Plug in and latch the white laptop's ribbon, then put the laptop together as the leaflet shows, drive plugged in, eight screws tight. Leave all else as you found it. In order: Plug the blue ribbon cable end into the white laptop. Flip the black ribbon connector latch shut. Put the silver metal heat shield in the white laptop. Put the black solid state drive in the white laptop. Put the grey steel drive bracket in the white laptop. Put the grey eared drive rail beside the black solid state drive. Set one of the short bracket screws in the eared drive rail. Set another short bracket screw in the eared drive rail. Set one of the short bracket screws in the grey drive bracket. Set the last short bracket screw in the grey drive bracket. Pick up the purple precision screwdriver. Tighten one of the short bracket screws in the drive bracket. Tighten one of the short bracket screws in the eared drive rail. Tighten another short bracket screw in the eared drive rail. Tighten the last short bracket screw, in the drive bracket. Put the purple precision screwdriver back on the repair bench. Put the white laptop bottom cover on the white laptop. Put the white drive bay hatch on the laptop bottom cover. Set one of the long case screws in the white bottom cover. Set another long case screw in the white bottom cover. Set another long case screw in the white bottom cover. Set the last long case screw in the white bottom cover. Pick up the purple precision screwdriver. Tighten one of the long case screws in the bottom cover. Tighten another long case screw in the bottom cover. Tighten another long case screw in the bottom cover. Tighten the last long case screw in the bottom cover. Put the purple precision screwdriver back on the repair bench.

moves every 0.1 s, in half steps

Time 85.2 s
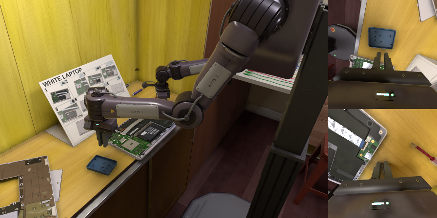C532 R507685536500600500488500599010e590600517 L452665439500600500405500531009e527600408

hold
R502500502500500500490
hold
hold
hold
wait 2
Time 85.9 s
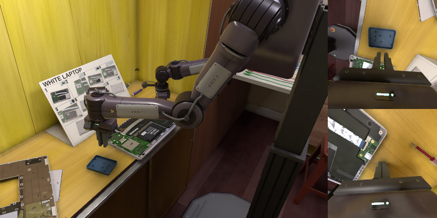C532 R507685536500600500488500599001e590600517 L452665439500600500405500531009e527600408

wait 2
R502500500
Re488490521
Re484486532
Re484486532
Re482484530
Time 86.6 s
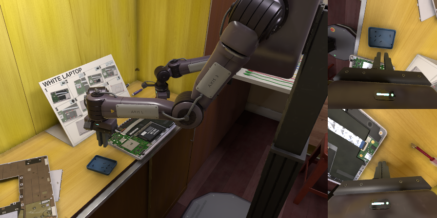C532 R507685536500600500488500599001e589599522 L452665439500600500405500531009e527600408

Re480480531
R504494501e483484524
R504480501e493492514
R503462493500510500500e505504495
R503448477500538500500
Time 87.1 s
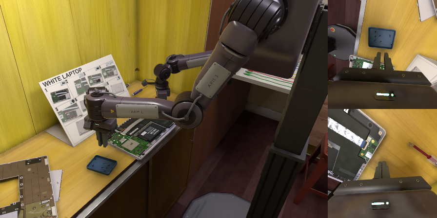C532 R507681535500600500491500600001e588597526 L452665440500600500405500531009e527600408

R508450461500564500500
R512466448500582500500
R513484444500592500500
R511494445500594500500
R509498447500594500500
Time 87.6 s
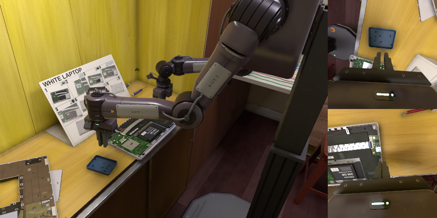C532 R509673523500600500555500584001e596603513 L452665439500600500405500531009e527600408

R510500449500594500500
R510500449500594500500
R509500447500594500500
R509498447500592502500
R511500447502590502500
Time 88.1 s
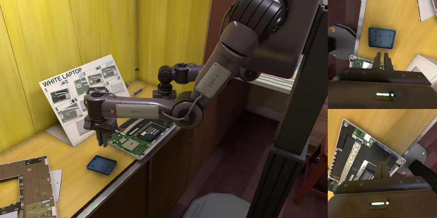C532 R511673508500600500600500501001e601605504 L452665439500600500405500531009e527600408

R511504445500584500500
R509510447500570500500e499500484
R510516459500552500500
R508520480500530500500
R504516491500512500500
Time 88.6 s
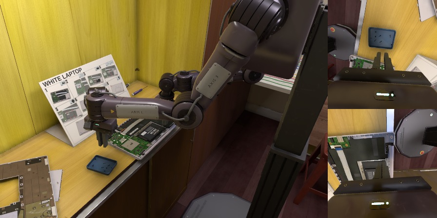C532 R513676496500600500585500447001e601605500 L452665439500600500405500531009e527600408

R502508498500504500500
hold
hold
hold
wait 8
Re498500509
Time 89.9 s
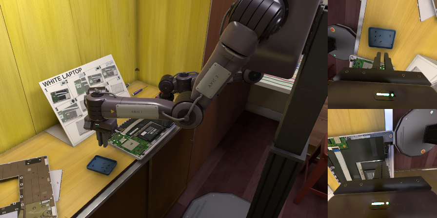C532 R513678495501600500583500445001e601605499 L452665439500600500405500531009e527600408

R502502500
R501508496500498502500
R500512490498496502500
R501512494
R502508498
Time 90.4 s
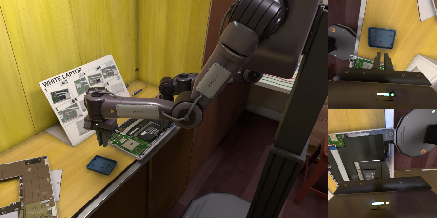C532 R512681494500600500584500446001e601605500 L452665439500600500405500531009e527600408

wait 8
R502498500
hold
hold
R502500500
hold
hold
hold
R502500502
hold
hold
L505498495
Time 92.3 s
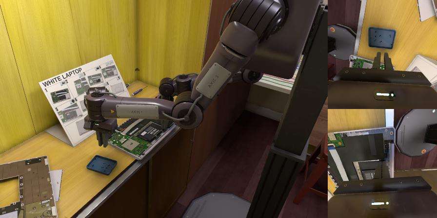C532 R512681494500600499584500446001e600605499 L452665439500600500405500531009e527600408

L508496488
L508496488498500500500
L507498492
hold
hold
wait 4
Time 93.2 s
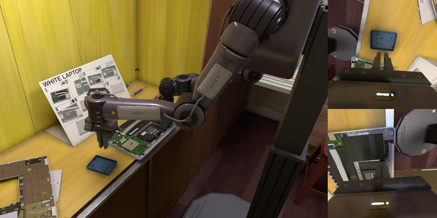C532 R512681494500600499584500446001e600605499 L453665437500600500405500531009e528600407

hold
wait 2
L505506487
L509518474500496500500
L509532457500486502500
L512542448500478502500
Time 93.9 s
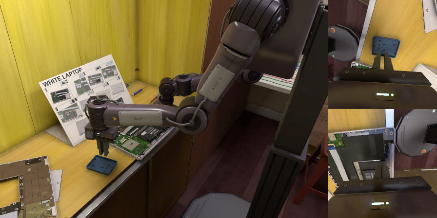C532 R512681494500600499584500446001e600605499 L454669432500600500404500526009e529601403

L511546455500476500500
L508546470500480500500
L505536487500488500500
L503522495500494500500
L502510500
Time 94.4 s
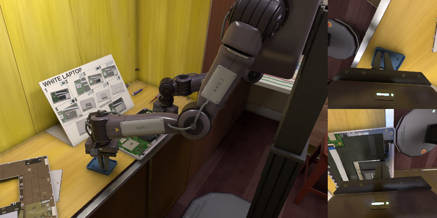C532 R512681494500600499584500446001e600605500 L455681424500600500401500511009e531601396

hold
hold
hold
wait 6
L502506502
L504512501
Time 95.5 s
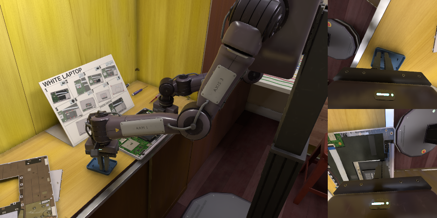C532 R512681494500600499584500446001e600605499 L455681424500600500401500511009e530600396

L502512500
L502510500
hold
hold
L502498502500500502497
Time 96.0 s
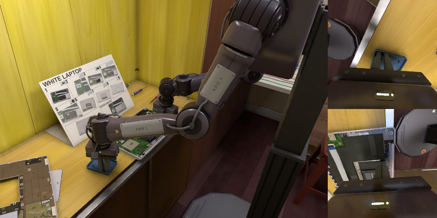C532 R512681494500600499584500446001e600605499 L455684424500600500401500511009e530600396

hold
hold
hold
hold
hold
L496490511500488500500
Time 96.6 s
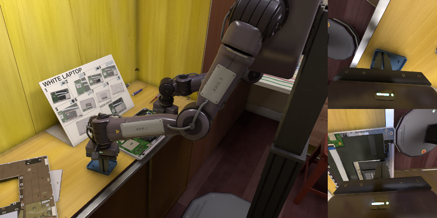C532 R512681494500600499584500446001e600605499 L455684424500600500401500511004e530600395

L490484522500472500500
L482486532500446500500
L477494538500422500500
L477498536500420500500
L480500531500432500500
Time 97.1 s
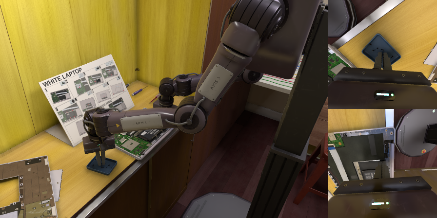C532 R512681494500600499584500446001e600605499 L449682432500600500409500459004e529601404

L487506523498454502500
L493510516498474502506
L497506507500488500500
L500500502
hold
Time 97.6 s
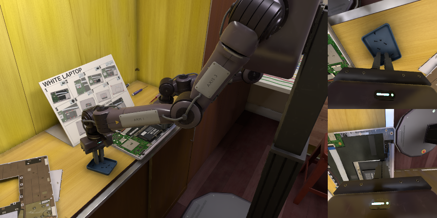C532 R512681494500600499584500446001e600605499 L447684436500600500422500438010e526600408

L502496502
L504490501
L504482499
L502482500
L502486502
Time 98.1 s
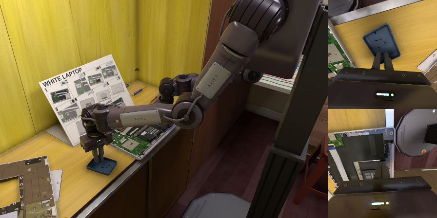C532 R512681494500600499584500446001e600605499 L447681436500600500422500438010e527600408

hold
L502496500
hold
hold
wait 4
L499494496500514500503
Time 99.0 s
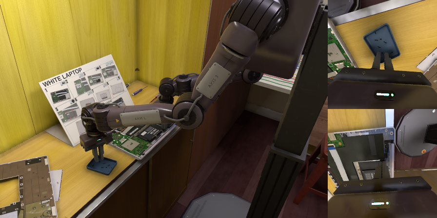C532 R512681494500600499584500446001e600605499 L447681436500600500421500439010e528600408

L497494495500530500500
L497494497500556502500
L500496498500582502500
L502498498500596500497
L502498498500600500500
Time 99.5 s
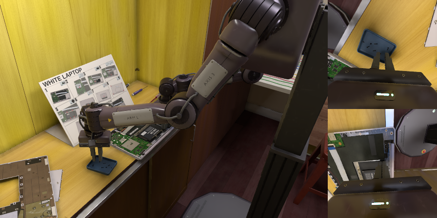C532 R512681494500600499584500446001e600605500 L446680435500600500400500503013e522597404

L502498498500600500500
L502496500500596500500
L502498500500586500500
L502498500500570500500
L502500498500548498500
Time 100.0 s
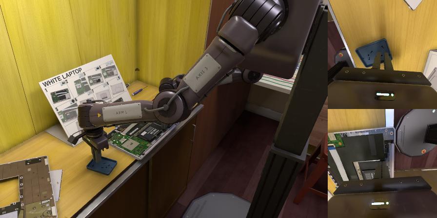C532 R512681494500600499584500446001e600605500 L445680434500600500432500573009e514592399

L502502498500528500500
L502500502500512500500
L502498502
hold
hold
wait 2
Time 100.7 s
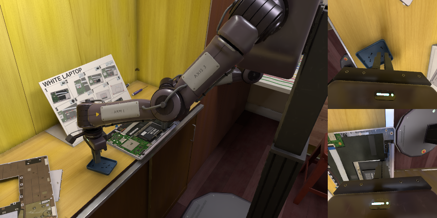C532 R512681494500600499584500446001e600605500 L445681434500600500438500579009e513590399

hold
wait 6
L502504502500502500500
L502510500
L504512499500502502500
L502508502
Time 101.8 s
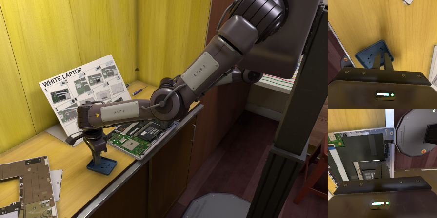C532 R512681494500600499584500446001e600605500 L445683434500600500439500579009e513590400

L502504502
hold
L504498499
hold
L504498499500500500497
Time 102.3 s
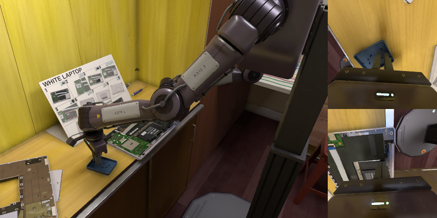C532 R512681494500600499584500446001e600605500 L445684434500600500439499580009e513590400

hold
hold
hold
hold
hold
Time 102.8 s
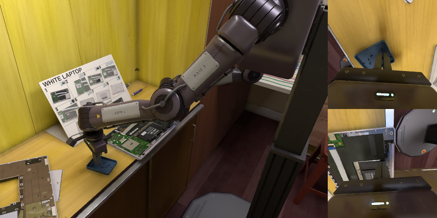C532 R512681494500600499584500446001e600605500 L445684434500600500439500580004e513590400

L502494502
L502486502
L504478499
L504474491e505504495
L504474483
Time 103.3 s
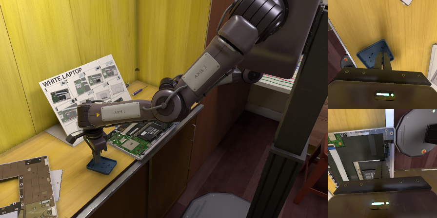C532 R512681494500600499584500446001e600605499 L445680433500600500439500580004e514591398

L504480483
L504486483
hold
hold
hold
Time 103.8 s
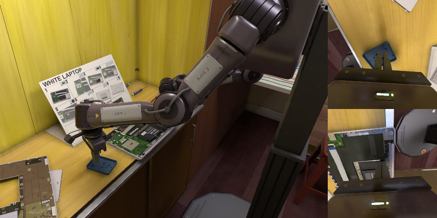C532 R512681494500600500584500446001e600605500 L446678430500600500439500580004e515591396

hold
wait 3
L511486504500502502500
L521476510503506503500
L540480522505514513500
L556488533509524523500
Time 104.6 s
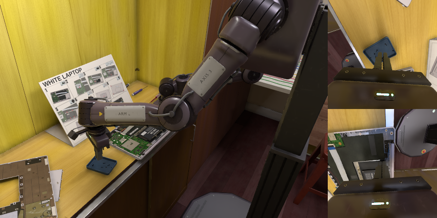C532 R512681494500600499584500446001e600605499 L448675432497600502442497581004e520594392

L566492539511530530500
L562494540509532535500
L557496539509534535500e552484419
L553494536508534537500e537472425
L550494534504534538500e520464432
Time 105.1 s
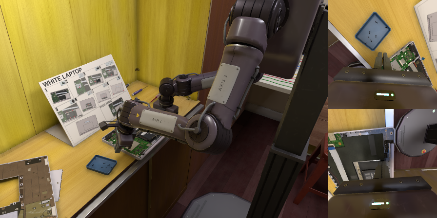C532 R512681494500600500584500446001e600605499 L465673443467593516476475594004e536592370

L548494535502532540500
L546494533502530540500
L546494531501528541500
L545492529499526543500
L547490529495524544500
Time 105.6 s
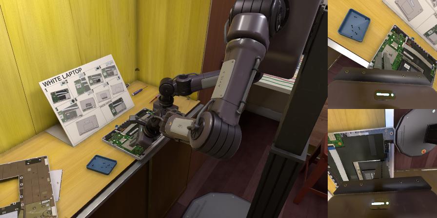C532 R512681494500600499584500446001e600605499 L477672451444578529511472595004e536586361

L552490532493524544500
L552492534494522546500
L555496537492520547500
L556500541491516543500
L550508544491512537500
